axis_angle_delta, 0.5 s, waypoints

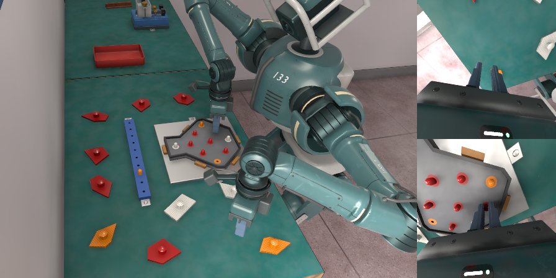R 249 -50 35, 0 0 -100, -34 -94 0, 10. L 328 386 111, 0 0 -100, -64 -77 0, 22. Base. Camera 588 813 762, -26 -72 -64, -96 28 8

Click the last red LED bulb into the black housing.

right position: 0.0 0.0 -1.2; rotation: 0.43 0.89 0.17 0.2; gripper: 0.0
left position: 0.1 0.0 -0.1; rotation: -0.15 0.99 -0.02 0.1
base: 0.0 0.0 0.0
